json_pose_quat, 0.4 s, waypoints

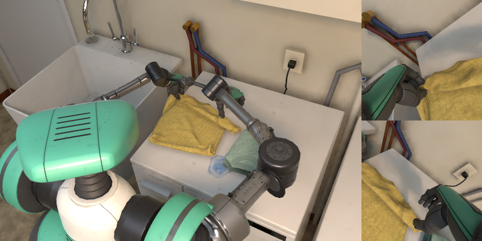R 637 -29 931, 1 0 -100, 100 -2 1, 36, tips 15 21 125, 21 73 125, 4 73 125, -12 73 121, -28 75 110. L 677 197 878, 1 -1 -100, -100 -9 -1, 0, tips 16 -44 122, 22 -57 125, 4 -54 124, -12 -51 122, -28 -54 109. Base. Camera -197 -417 1831, 57 40 -71, 50 -86 -9
{"right": {"position": [0.637, -0.029, 0.931], "rotation": [0.003, 0.715, 0.700, 0.004], "gripper": 0.036, "thumb": [0.015, 0.021, 0.125], "index": [0.021, 0.073, 0.125], "middle": [0.004, 0.073, 0.125], "ring": [-0.012, 0.073, 0.121], "little": [-0.028, 0.075, 0.110]}, "left": {"position": [0.677, 0.197, 0.878], "rotation": [0.000, 0.737, -0.675, 0.004], "gripper": 0.000, "thumb": [0.016, -0.044, 0.122], "index": [0.022, -0.057, 0.125], "middle": [0.004, -0.054, 0.124], "ring": [-0.012, -0.051, 0.122], "little": [-0.028, -0.054, 0.109]}, "base": [0.000, 0.000, 0.000]}

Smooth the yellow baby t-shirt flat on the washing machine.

{"right": {"position": [0.659, -0.011, 0.934], "rotation": [0.006, 0.736, 0.677, 0.007], "index": [0.021, 0.072, 0.126], "middle": [0.004, 0.072, 0.125], "ring": [-0.012, 0.072, 0.121]}, "left": {"position": [0.677, 0.198, 0.878], "thumb": [0.019, -0.069, 0.108], "index": [0.020, -0.040, 0.118], "middle": [0.004, -0.049, 0.121], "ring": [-0.013, -0.052, 0.122]}}
